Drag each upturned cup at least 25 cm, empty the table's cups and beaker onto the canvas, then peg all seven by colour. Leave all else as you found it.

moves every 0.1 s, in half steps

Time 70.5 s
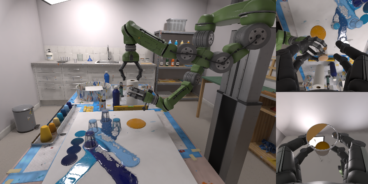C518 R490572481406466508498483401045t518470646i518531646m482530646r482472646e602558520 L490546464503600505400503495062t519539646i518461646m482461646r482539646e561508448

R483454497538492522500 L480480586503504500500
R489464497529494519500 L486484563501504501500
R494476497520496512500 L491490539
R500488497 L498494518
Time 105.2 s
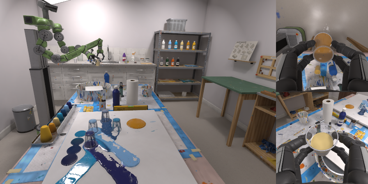C518 R391553670574550456449500414045t518470646i518531646m482529646r482471646e274547676 L364560812500600500599500516035t519529646i518477646m482480646r482526646e296522788

B499477527
B499484519
B499491511
B500496504
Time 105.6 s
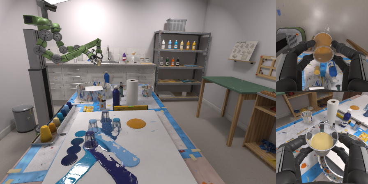C518 R394553672576550459453500412045t518470646i518531646m482529646r482471646e277547671 L360560813500600500598500521035t519529646i518477646m482480646r482526646e292522784

B500497500
B500494500
B500489500
B501484500
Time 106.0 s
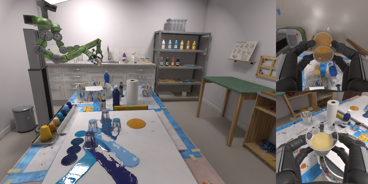C518 R394553671576550459453499412045t518470646i518531646m482529646r482471646e278547669 L360561811500600500598500520035t519529646i518477646m482480646r482526646e293522782

B501480499
B501476499
B501472499
B501469499
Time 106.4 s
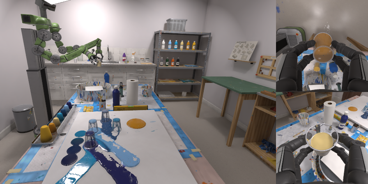C518 R397553659576550459453500412045t518470646i518531646m482529646r482471646e280547660 L363561800500600500598500520035t519529646i518477646m482480646r482526646e296522772

B502466499
B502462499
B502458499
B501454498
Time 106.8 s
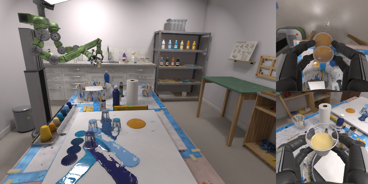C518 R401553644576550459453499412045t518470646i518531646m482529646r482471646e284547645 L367561785500600500598500520035t519529646i518477646m482480646r482526646e300522757

B502452498
B502449498
B502446498
B502442498
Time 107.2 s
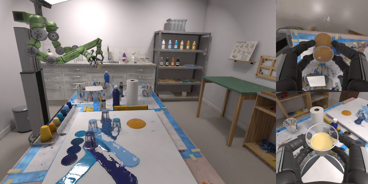C518 R405553621576550458452500412045t518470646i518531646m482529646r482471646e289547624 L373561763500600500598500519035t519529646i518477646m482480646r482526646e305522737

B503440498
B503437498
B502436498
B502434498
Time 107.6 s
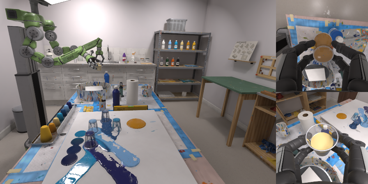C518 R412553595576550458451500413045t518470646i518531646m482529646r482471646e295547599 L380561736500600500598500519035t519529646i518477646m482480646r482526646e312522712

B503432498
B503430498
B503428498
B502428497
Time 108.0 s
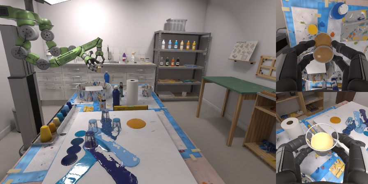C518 R418553566575550457451500413045t518470646i518531646m482529646r482471646e301547571 L387561707500600500598500518035t519529646i518477646m482480646r482526646e319522683

B503427497
B503426497
B503425498
B503426498
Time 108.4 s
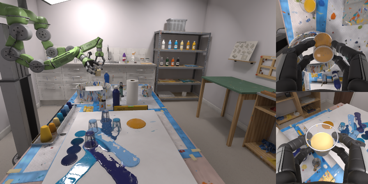C518 R424553535575550457450500413045t518470646i518531646m482529646r482471646e308547541 L395561676500600500598500517035t519529646i518477646m482480646r482526646e326522653

B503425498
B503426497
B503426497
B503427498
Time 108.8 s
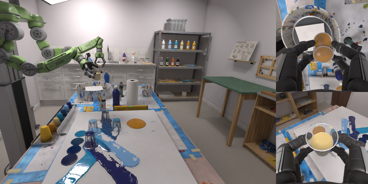C518 R431553503575550456450500414045t518470646i518531646m482529646r482471646e314547510 L402561645500600500599500517035t519529646i518477646m482480646r482526646e333522622

B503428498
B502428498
B502430497
B502432498
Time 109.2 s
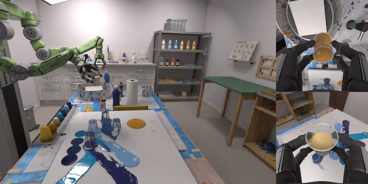C518 R437553473575550456449500414045t518470646i518531646m482529646r482471646e320547481 L409561616500600500599500516035t519529646i518477646m482480646r482526646e340522593

B503435498
B503436498
B503438498
B502440498
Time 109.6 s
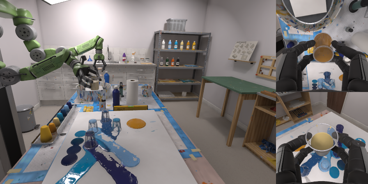C518 R442553447574550455449500414045t518470646i518531646m482529646r482471646e325547455 L415561589500600500599500515035t519529646i518477646m482480646r482526646e346522567

B502443498
B502446498
B502449498
B502452498
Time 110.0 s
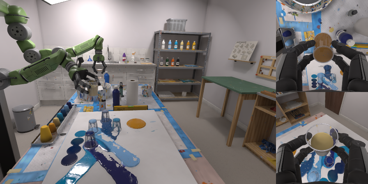C518 R446553424574550455448500414045t518470646i518531646m482529646r482471646e329547432 L420560567500600500599500515035t519529646i518477646m482480646r482526646e351522544

B502455499
B502459499
B502462499
B501466498
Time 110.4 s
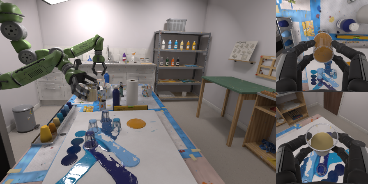C518 R449553407574550455448500415045t518470646i518531646m482529646r482471646e333547415 L424561550500600500599500515035t519529646i518477646m482480646r482526646e354522527

Lt500495499i500510497m500508497 B501470499
B501474499
B501477500
B501481500
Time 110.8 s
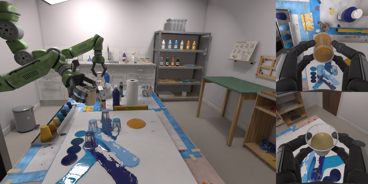C518 R451553396574550455448500415045t518470646i518531646m482529646r482471646e335547404 L426561539500600500599500514035t519529646i518477646m482480646r482526646e357522515

B500486500
B500490499
B500494499
hold
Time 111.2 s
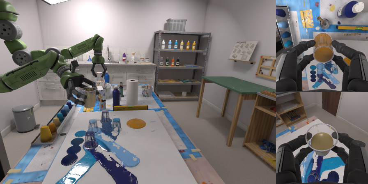C518 R451553392574550454448500415045t518470646i518531646m482529646r482471646e335547399 L427560535500600500599500514035t519529646i518477646m482480646r482526646e358522511

hold
R500506511499498501500 L493510493
R502516523500496503500e504502502 L486520477e486510486
R509534541500492506500 L479540451e471522475
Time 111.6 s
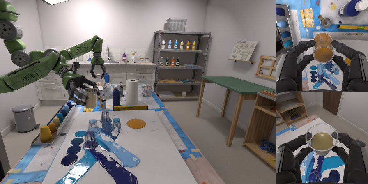C518 R452555396574551456449499414045t518470646i518531646m482529646r482471646e336548399 L425564533500600500599500514035t519529646i518477646m482480646r482526646e356524509

R514548556500488508500 L472556433e460536464
R517562567498484510500e514504509 L465572420e456556459
R518562574500484511500e524504519 L464572419e475534477
R517560575500484511500 L462574417
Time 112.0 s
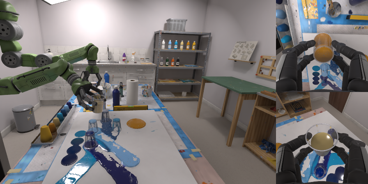C518 R456568410574556462458494409045t518470646i518531646m482529646r482471646e340548403 L419578517499600500599501514035t519529646i518477646m482480646r482526646e347532501

R517556570500486508500 L462576417
R510544551500488506500 L462578417
R506526533500492506500 L462576417
R501510513 L464574419499502499500
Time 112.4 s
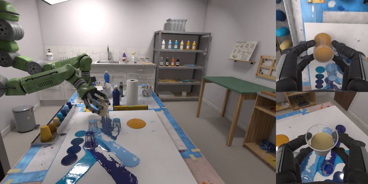C518 R459577420574559467465492407045t518470646i518531646m482529646r482471646e344549406 L411594499500600501599500514035t519529646i518477646m482480646r482526646e337543494

L465576423
L473576440
R497498500 L483572461
L491562481m500507498
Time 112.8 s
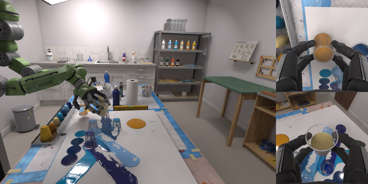C518 R458577420574559467465492407045t518470646i518531646m482529646r482471646e344549406 L407610488500600500599500513035t519529646i518477646m482480646r482526646e330551491

L496550496t500494499r500491498
L500530500r500492498
L497514500
L497504500
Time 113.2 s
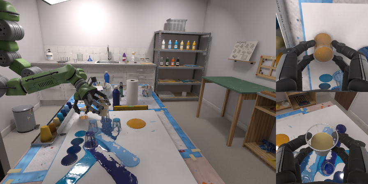C518 R459577420573559467465492407045t518470646i518531646m482529646r482471646e344549406 L407616488500600500599500513035t519529646i518477646m482480646r482526646e329554491

Le506524500
hold
hold
R499502499498494504500 Lt500496499i500507498m500505499r500494499
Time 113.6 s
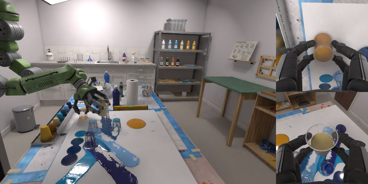C518 R459577420573560468465492407045t518470646i518531646m482529646r482471646e344549406 L407616488500600500599500513035t519529646i518477646m482480646r482526646e329555491

R499506499496488510500 Lt500499500i500502500m500502500r500498500
R499512499488480520500 Lt500501500i500499500m500499500r500501500
R499516499484472526500 L499496499t500501500i500499500m500499500r500501500
R500520497481466532500 L499482499t500502500i500498500m500498500r500502500
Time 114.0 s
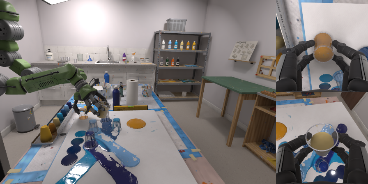C518 R459580420569568473483479404045t518470646i518531646m482529646r482471646e345548406 L407615488500600500599500513039t519531646i518476646m482478646r482528647e329555491

R500522497481464535500t500510498i500485497m500486497r500513497 L499466501t500502500i500498500m500498500r500502500
R500522497479462536500 L501442510t500506500i500493500m500492500r500506500
R500522497479462533500 L508424523t500510500i500486500m500484500r500511500
R500520497479462531500 L519414546t499508500m500485500e534478512
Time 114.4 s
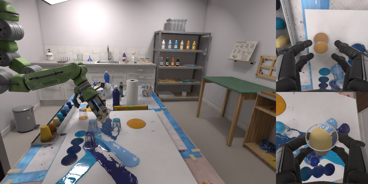C518 R459586420557580479516465408045t518470646i518530646m482529646r482471646e350543406 L408603491501600500599499513056t519538646i518466647m482468647r482535647e330551491

R501518499480464528500 L525418567t499503500e543476519
R504514499478466524500 L531420579
R507510499477466519500 L533420584501498501500m500498500
R509506497477466514500 L532422586
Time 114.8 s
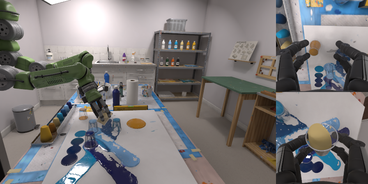C518 R460589420548585479543456422045t518470646i518530646m482529646r482471646e356539407 L415587508500600500599500514062t518540646i518461646m482461646r482539647e339544496

R509500497477468508500 L532420583
R507500496477468505500 L531420581
R510498496479468504500 L531418581
R511496495479468504500 L531422579
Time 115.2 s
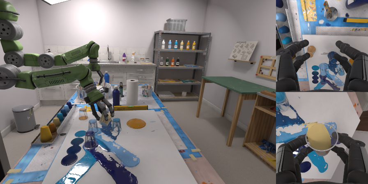C518 R463589419550583477561447442045t518470646i518530646m482529646r482471646e358538407 L422570525500600500599500514063t518540646i518461646m482461646r482539647e349532504

R510498496477468502500 L528430573
R510498496477468502500 L520448553
R509500497477468502500 L512464533
R509496497476470501500 L502482514
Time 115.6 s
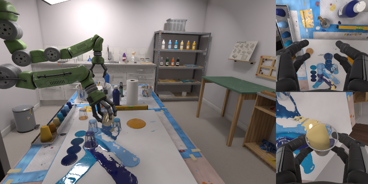C518 R465589418554580475573440467045t518470646i518530646m482529646r482471646e358537408 L426561535500600500599500514063t518540646i518461646m482461646r482539647e356521510

R504498499475472497500 Le504484502
R504496502473474492500 L496498498
R504496504471476489500
R504496507471480487500
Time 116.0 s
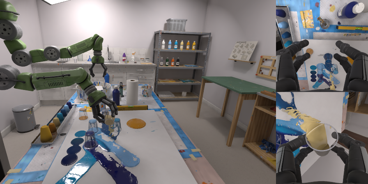C518 R467589419563572470574433493045t518470646i518530646m482529646r482471646e356539408 L426560536500600500599500514063t518540646i518461646m482461646r482539647e356520510

R501498507471480484500
R501498507471480484500
R500496508469480482500
R500494508469482482500
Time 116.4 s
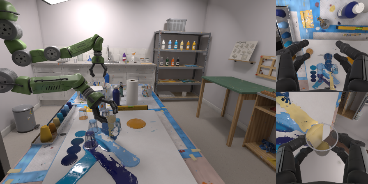C518 R468588421575557466564426519045t518470646i518530646m482529646r482471646e352543409 L426561536500600500599500514063t518540646i518461646m482461646r482539647e356520510

R498492510469482482500 L499498496
R497492508469482482500 L502496484
R496490510471482481500 L508492468e507490490
R494490508471482481500 L514486440499502501500
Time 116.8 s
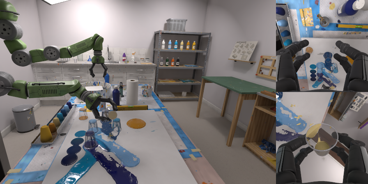C518 R468586423586539466551425542045t518470646i518530646m482529646r482471646e348547409 L427560531500600500599500514063t518540646i518461646m482461646r482539647e357520509

R494488511469482479500 L519482416
R491488511469482479500 L524480397497504500500
R490484512467482479500 L525478390497504500500
R486480514465486478500 L525478390497504500500e522476459
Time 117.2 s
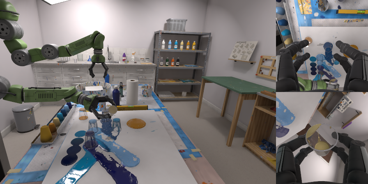C518 R467582426594519471534432564045t518470646i518530646m482529646r482471646e343551407 L433556511499600499599501511063t518540646i518461646m482461646r482539647e360517501

R480480517462488478500 L527478392497504500500e524472458
R477476519461488476500e490520498 L525478393497504500500e528476457
R474474519461490476500e485520495 L525480393497504500500
R471472519460490475500 L527478392497504500500
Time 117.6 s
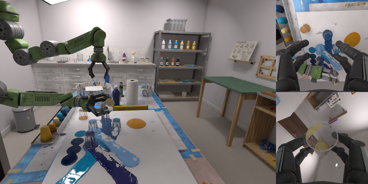C518 R463577430597496476519448583045t518470646i518530646m482529646r482471646e340555406 L439552488499600498600502509063t518540646i518461646m482461646r482539647e364512492

R468474519458492474500 L525478390496504501500
R470470521458492474500 L527476392497504500500
R470472521458492474500 L525480393497504500500
R470472521458492474500 L525478393497504500500
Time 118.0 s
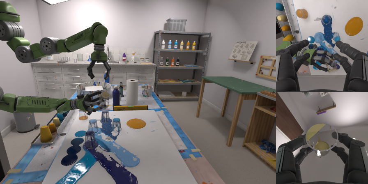C518 R457571435595473486506473596045t518470646i518530646m482529646r482471646e336559405 L445548466497600496600503506063t518540646i518461646m482461646r482539647e372507482

R470472521458492474500 L524478394497504500500
R471472519460492475500 L525480399496504498500
R473474518462494478500 L522482407
R478480515472496482500 L516484430499502499500
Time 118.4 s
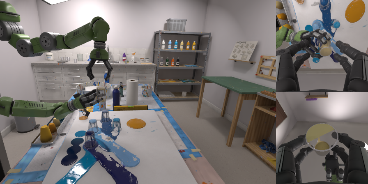C518 R451565439590457501499500600045t518470646i518530646m482529646r482471646e334562402 L450544445496600495600504503063t518540646i518461646m482461646r482539647e379501471

R486486511480496488500 L508490456499502499500
R491492505490498493500 L503494483
hold
L498498504
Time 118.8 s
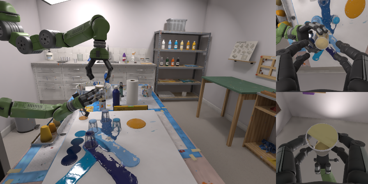C518 R450564440588453504498506600045t518470646i518530646m482529646r482471646e333562402 L451543441497600494600504503063t518540646i518461646m482461646r482539647e381498467

hold
R499498501
L496498501
hold
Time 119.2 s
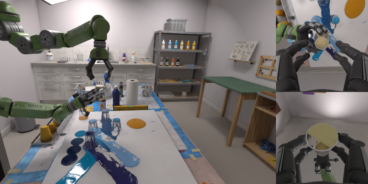C518 R450564440588453504498506600045t518470646i518530646m482529646r482471646e333562402 L451543441497600494600503503063t518540646i518461646m482461646r482539647e381499468

hold
hold
hold
L496506501t500497500i500503500m500503500r500497500
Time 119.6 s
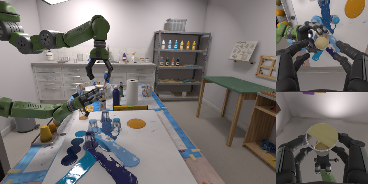C518 R450564440588453504498506600045t518470646i518530646m482529646r482471646e333562402 L451543441497600494600503503062t518540646i518461646m482461646r482539647e381499468

L494516500t500495500i500505500m500505500r500495500
L494534497t500495500
L494546497i500505500m500505500r500495500
L494554497499502499500i500501500m500501500r500498500
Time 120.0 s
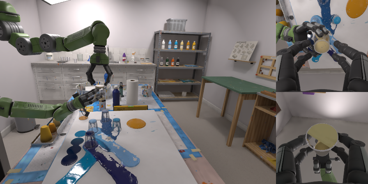C518 R450564440588453504498506600045t518470646i518530646m482529646r482471646e333562402 L451551441497600494600503502052t518534647i518466646m482466647r482534647e381503467

L492554497
L493540498
L496524498
L497510500
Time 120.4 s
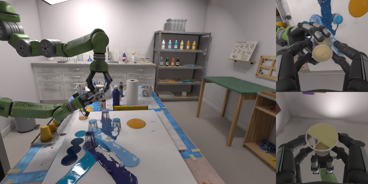C518 R450564440588453504498506600045t518470646i518530646m482529646r482471646e333562402 L450559440497600494600503502052t518534647i518466646m482466647r482534647e380510467

hold
L496498501
hold
Lt500497500i500503500m500503500r500497500
